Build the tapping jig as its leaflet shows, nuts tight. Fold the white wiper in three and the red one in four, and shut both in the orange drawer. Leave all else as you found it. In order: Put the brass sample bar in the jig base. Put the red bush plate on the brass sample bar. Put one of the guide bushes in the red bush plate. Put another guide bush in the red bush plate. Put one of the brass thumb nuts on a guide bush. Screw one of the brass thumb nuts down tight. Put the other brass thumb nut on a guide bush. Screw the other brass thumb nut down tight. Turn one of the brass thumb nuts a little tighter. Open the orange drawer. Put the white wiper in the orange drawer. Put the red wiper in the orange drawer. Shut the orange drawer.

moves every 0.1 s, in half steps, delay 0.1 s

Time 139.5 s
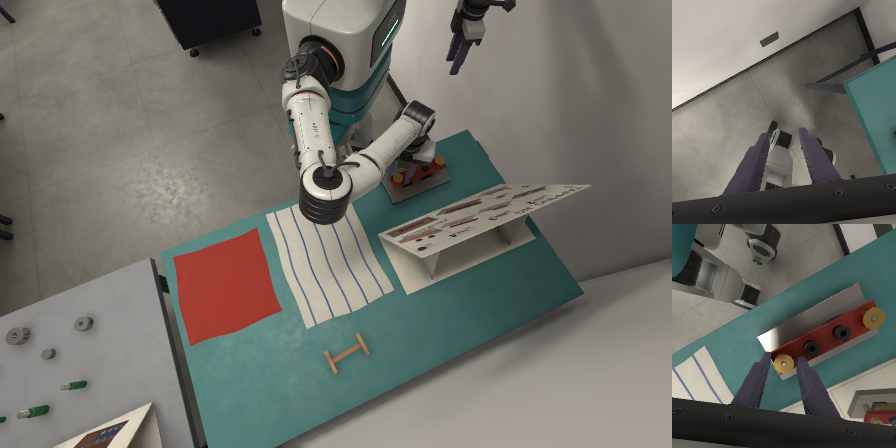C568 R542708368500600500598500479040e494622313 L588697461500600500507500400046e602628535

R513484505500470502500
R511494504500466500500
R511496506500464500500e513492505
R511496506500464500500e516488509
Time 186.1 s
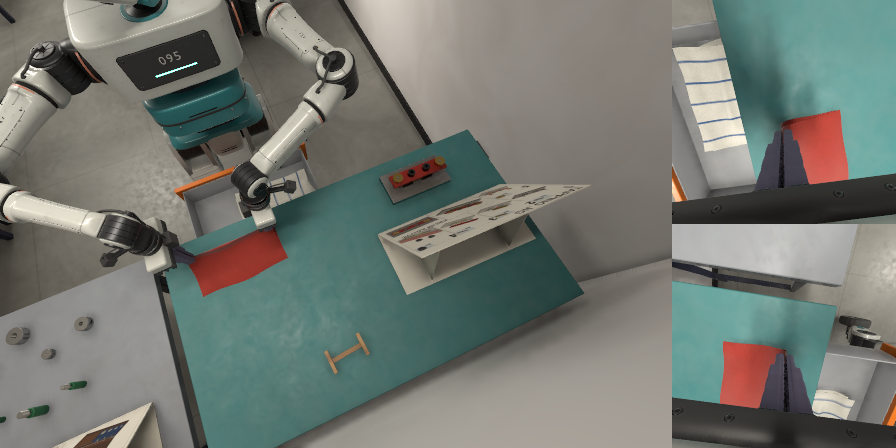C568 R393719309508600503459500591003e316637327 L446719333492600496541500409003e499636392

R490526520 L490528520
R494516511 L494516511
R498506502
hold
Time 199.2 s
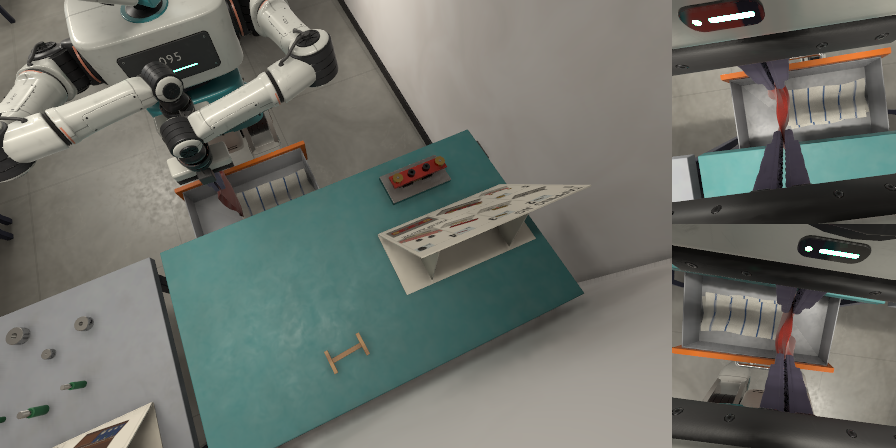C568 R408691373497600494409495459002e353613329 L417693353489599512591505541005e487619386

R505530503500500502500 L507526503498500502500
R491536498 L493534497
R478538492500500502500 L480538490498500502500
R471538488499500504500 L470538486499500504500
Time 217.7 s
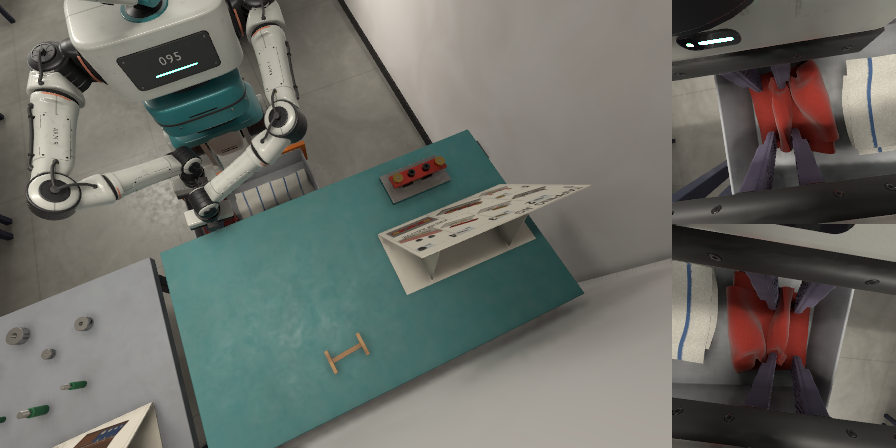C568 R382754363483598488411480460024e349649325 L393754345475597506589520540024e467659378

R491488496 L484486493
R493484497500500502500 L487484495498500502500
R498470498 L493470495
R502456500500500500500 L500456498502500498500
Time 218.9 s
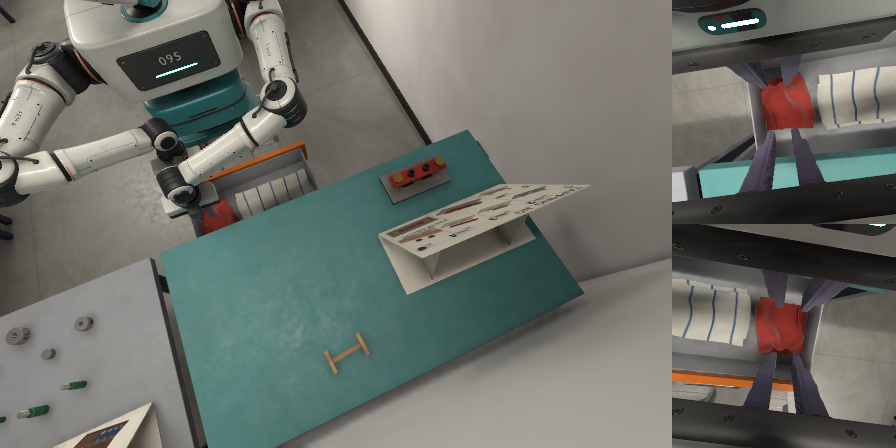C568 R390720364494600493409492459024e339626324 L399720343487599511591507541024e469637376

R523450503504500491500 L523450501504500491500
R508484500 L508486500
L500500500
L498500500502500500500
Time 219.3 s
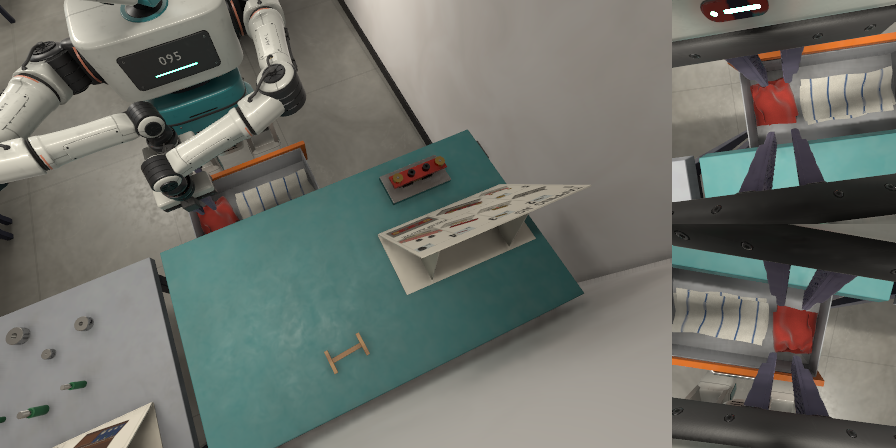C568 R395708365502600496409500458024e335621325 L404708343494599514591500542024e470630376

hold
L500502500
hold
hold
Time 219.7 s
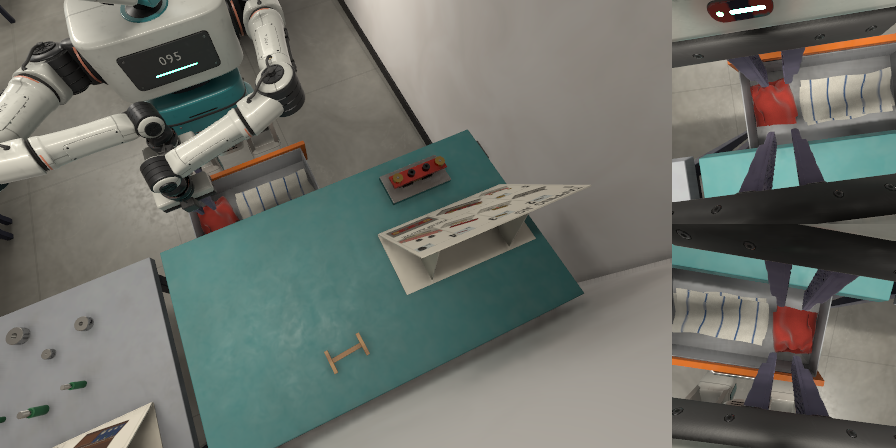C568 R395708365502600496409500458024e335621325 L404708344494599515591499542024e469630376

hold
L500502500
hold
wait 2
R499500504502510502500e504492501 L537496523498514500500
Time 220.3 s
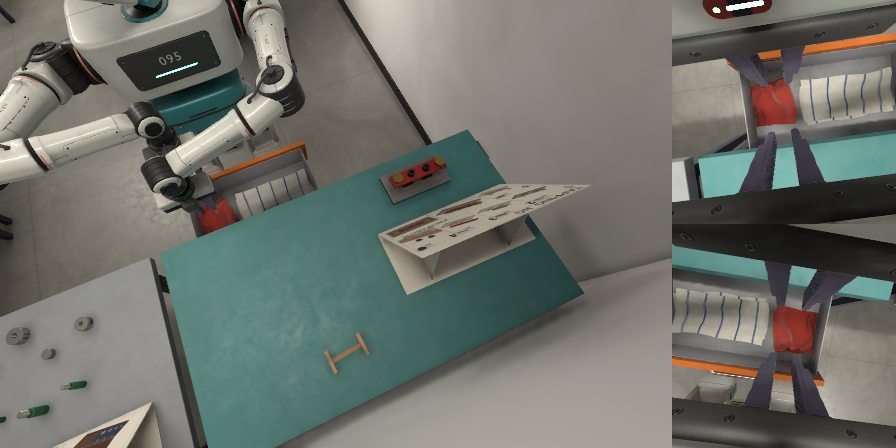C568 R395708365502600496409500458024e335621325 L404709344494599515591499542024e469630376

R496500509502518502500 L575494546494528499500
R498500511500520502500 L589492553494532499500
R498500511500520502497 L587492553496532501500
R505502513502526502500 L584494552496532501500e580482553
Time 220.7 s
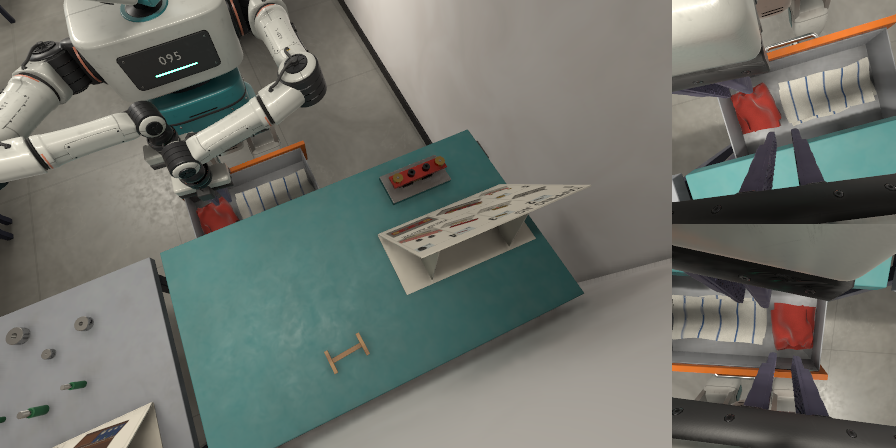C568 R394709366500600497405499469024e336620325 L417707351496599512597501526024e483627382

R514502519503534504500 L584494552496532499500
R519502523503536504500 L585492554496532499500
R519504523500536502494 L587492553496532499500
R517504523503536504500 L584494552496532499500
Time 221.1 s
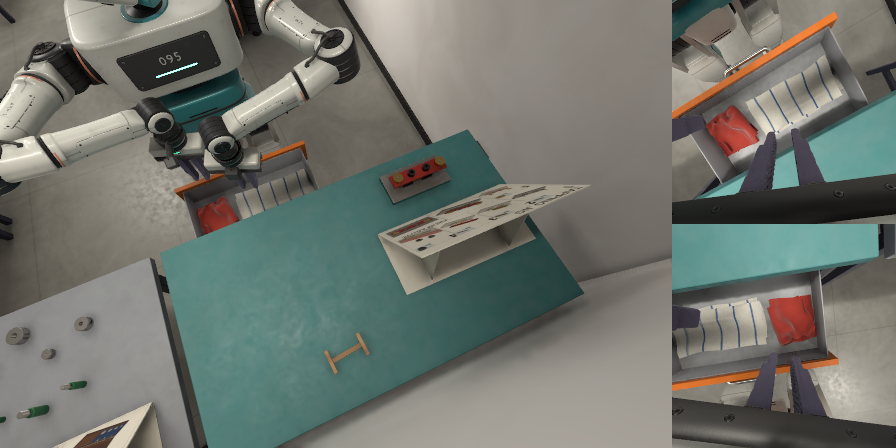C568 R397709370498600499400497492021e342620325 L436706363498600508600502501024e501624395

R519504521503536504500 L584494552496532499500
R519504521502536502500 L584494552496532499500
R519504523502536502495 L584494552496532499500
R519502523503536504500e532494508 L584492552496532499500
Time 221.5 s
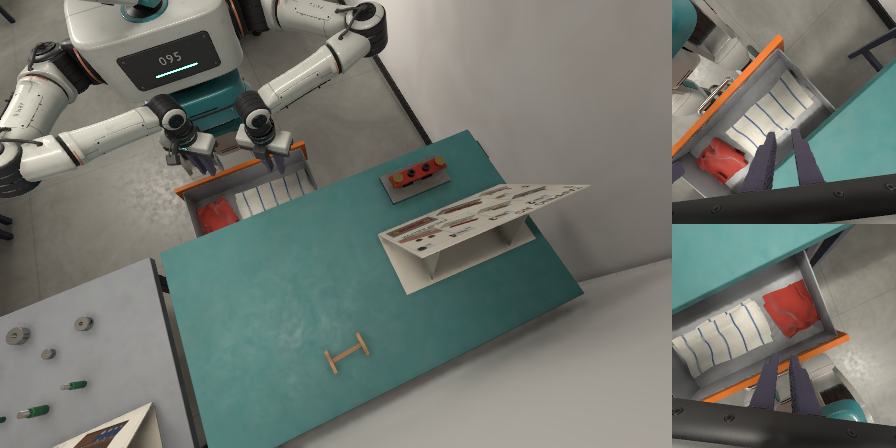C568 R401710375495600502402495520017e350621326 L455705374500600503597501476024e516625415

R519502523503536504500e532496508 L577494547496530499500
R521504520500536502500 L547496529498518498500
R519504521502536502497 L514498509
R519504521502536502500
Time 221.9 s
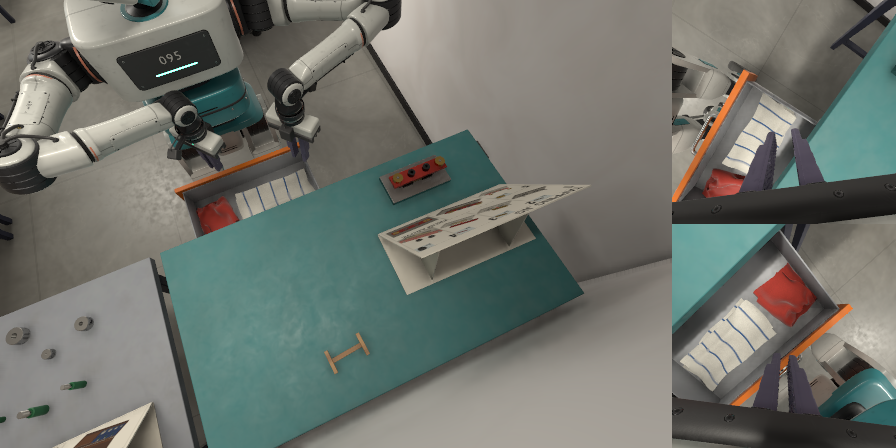C568 R405710380494600504412492547012e357621327 L471703384500600499590500457024e524627436

R519504523503536504500 L500500498502500500500
R521504522503536504500 L500500500
R519502523502536502493
R519502521502536502500
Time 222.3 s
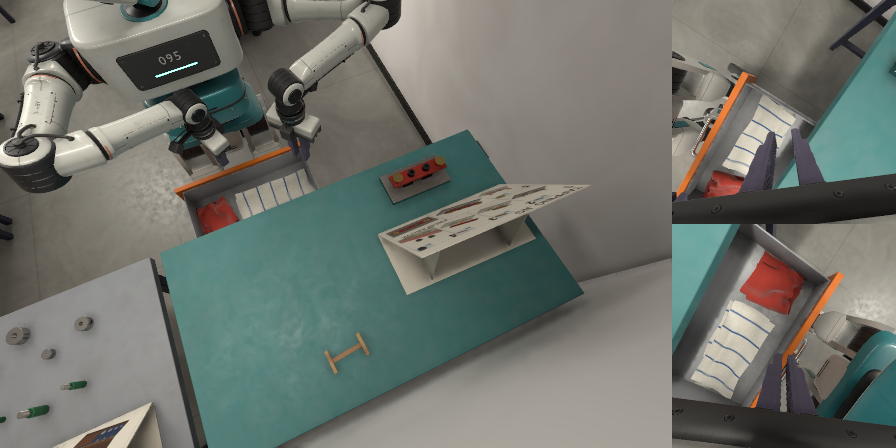C568 R410711385493599508429489569007e363622329 L471703384500600500590500457024e524627435

R519504521503536504500
R521504522503536504500
R519502521500534502500
R511502512500520500500
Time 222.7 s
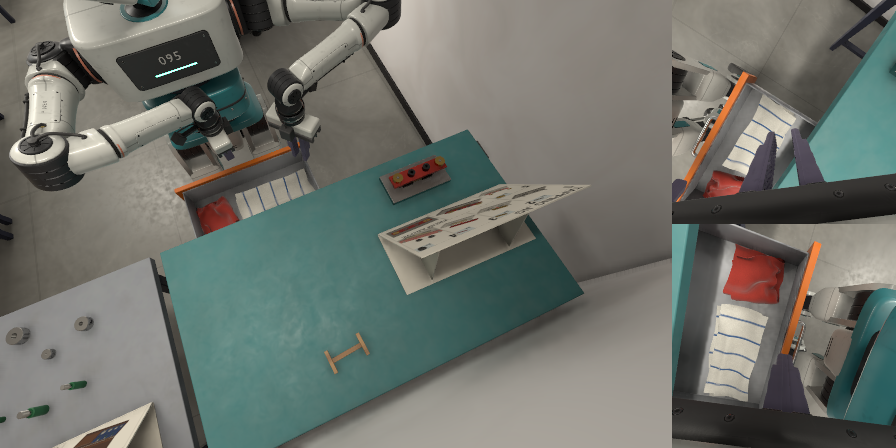C568 R414712389493599512451486586000e368623330 L471703384500600500590500457024e524627435

hold
R500500500
hold
B498500500
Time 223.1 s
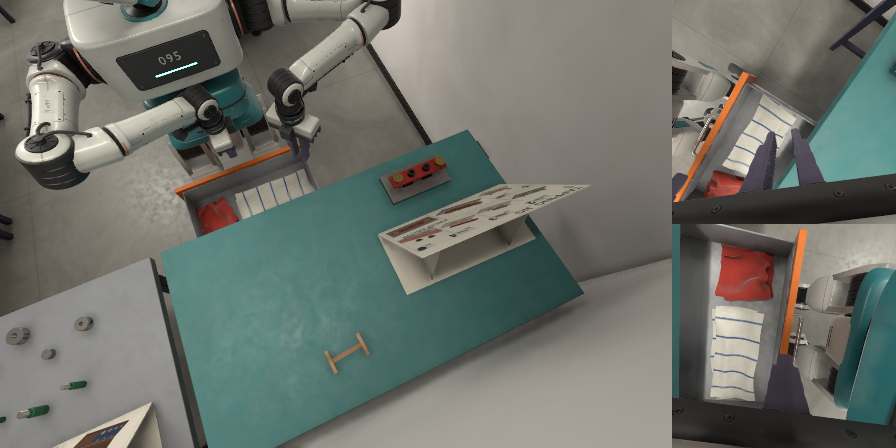C568 R415712391494599512459486590000e369623331 L470703384500600500590500457024e524627435

B490500500
B476500500
B463500500
B457500500
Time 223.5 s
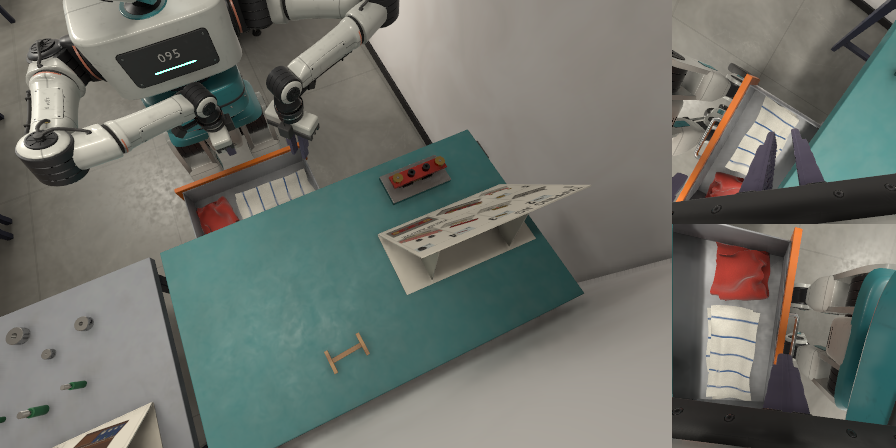C568 R414712395494599513459486590000e367624335 L469703387500600501590500457024e522627440

B462500500
B476500500
hold
hold
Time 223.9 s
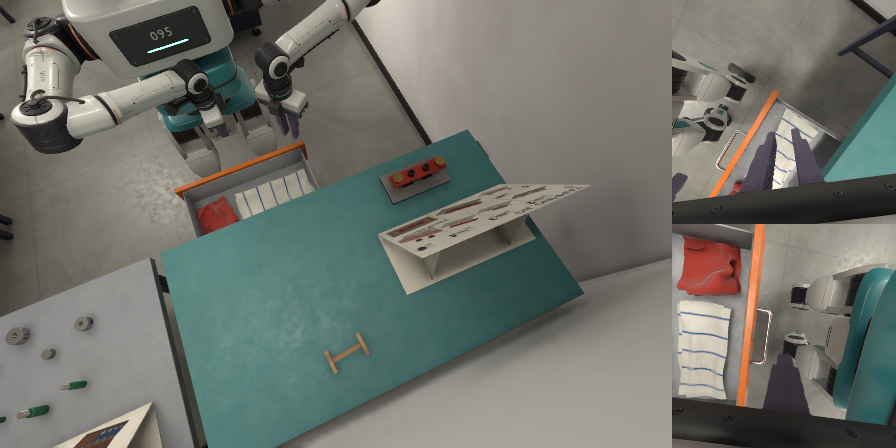C568 R407712411495599512459487590000e361623350 L462703403501600500590499457024e515627454

hold
hold
hold
hold
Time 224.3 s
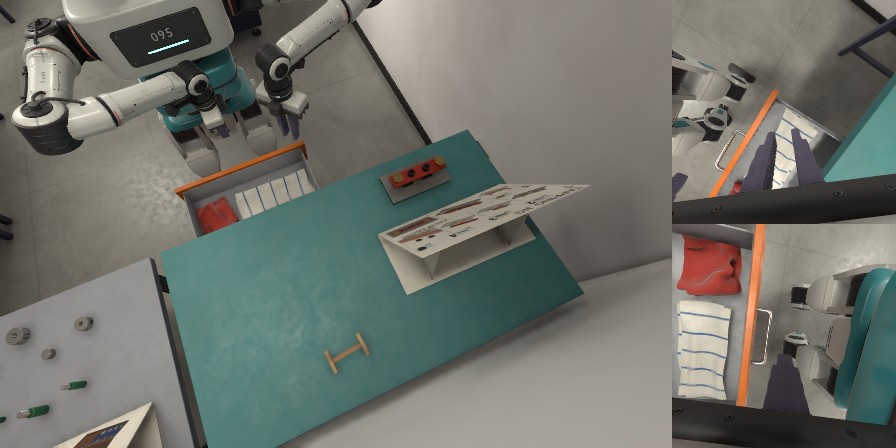C568 R407712410494599512459486590000e361623349 L462703402500600500590500457024e515627454

hold
R498548502496500499500
R499594504493500497500
R499610506493500495500
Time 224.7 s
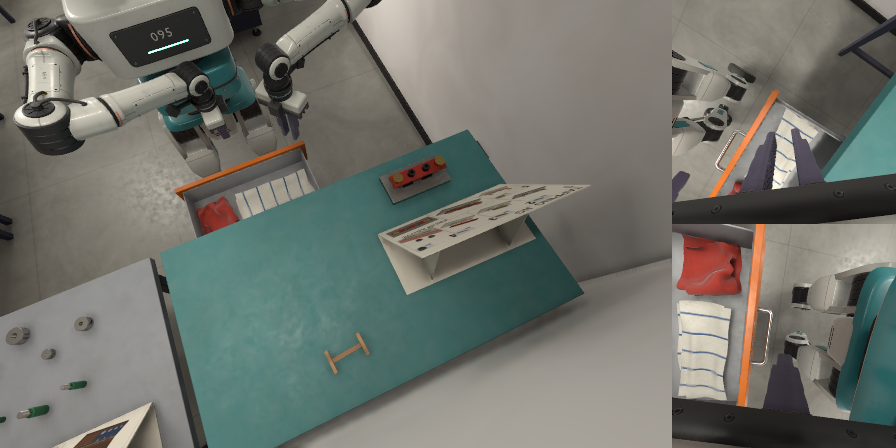C568 R407716410495599511459488590000e362625350 L462703402500600500590500457024e515627454

R499606504493500495500
R499594504
R498580502
R500574498
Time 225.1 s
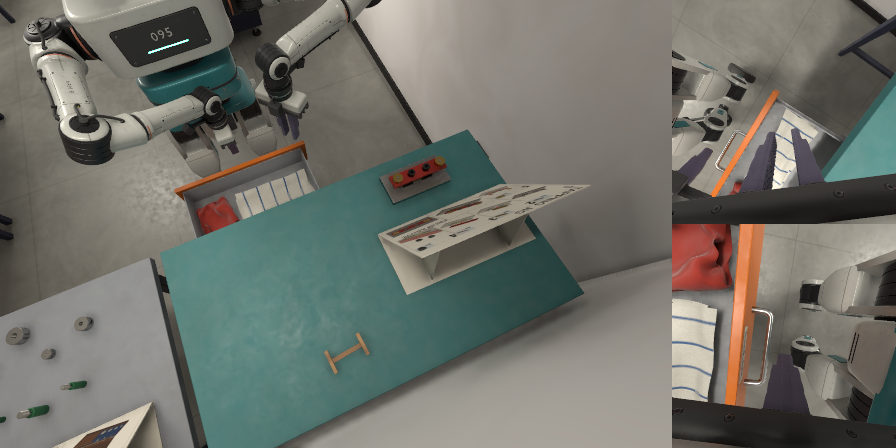C568 R407740411497600507459492591000e369639352 L462703402500600500590500457024e515627454

R503570493498500498500e510540510
R510544480493500497500e510518508
R519518461489500494500e502500502
R525504446488500492500e497486496
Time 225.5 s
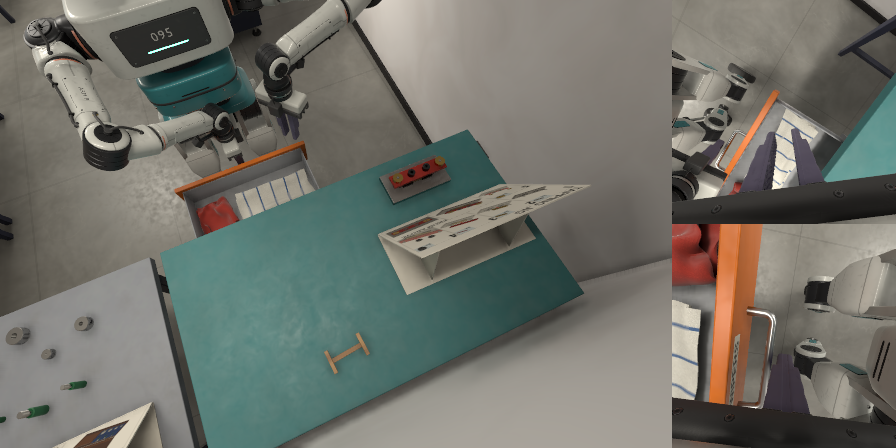C568 R408754409497600505459495591000e371647354 L462703402500600500590500457024e515627454

R534502426486502493500
R538502417487502495500
R539502412487500495500
R540502410489500494500
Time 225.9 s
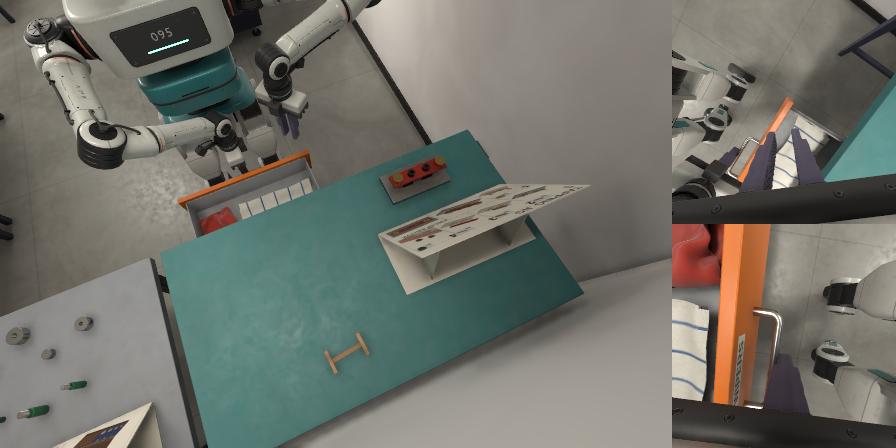C568 R413754396502600496459504591000e370644353 L462703402500600500590500457024e515627454

R540500410489500494500
R540500410487502495500
R541500412487502495500e498490498
R538498418489500494500e500494500
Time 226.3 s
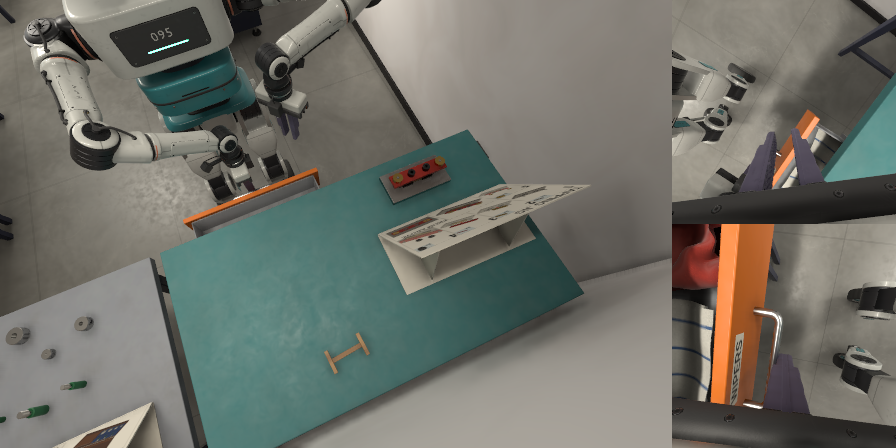C568 R421755378505599488459513590000e368643352 L462703402500600500590500457024e515627454

R534498428491500496500e498496498
R524498448493500497500
R517496464
R513496473
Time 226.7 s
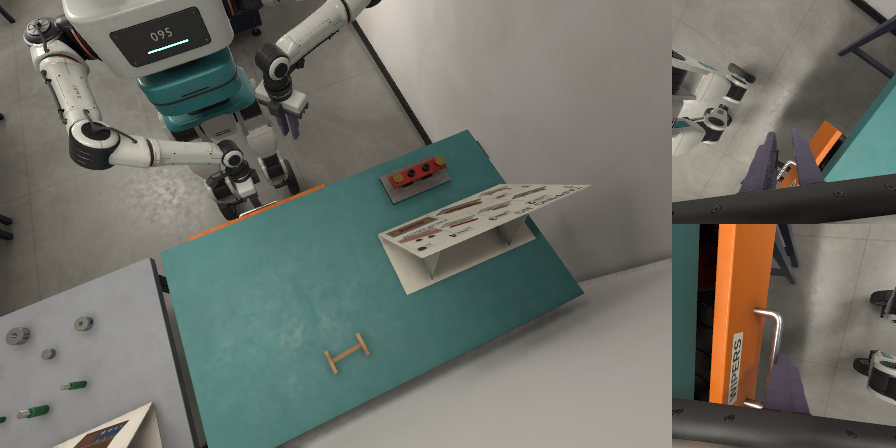C568 R428755363508598482459520589000e368642352 L462703402500600500590500457024e515627454

R513496473
R513496473
R513496475
R509496484
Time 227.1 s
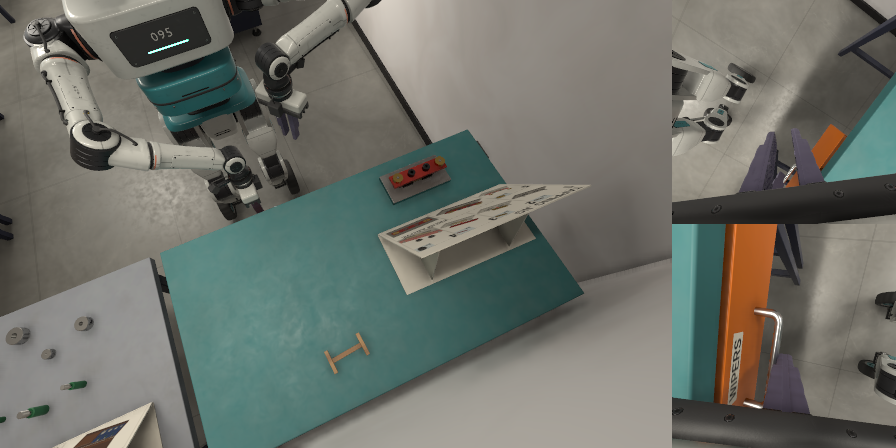C568 R430755358508598481459520589000e368643352 L462703402500600500590500457024e515627454

hold
hold
hold
R493486516 L500500500500500500521
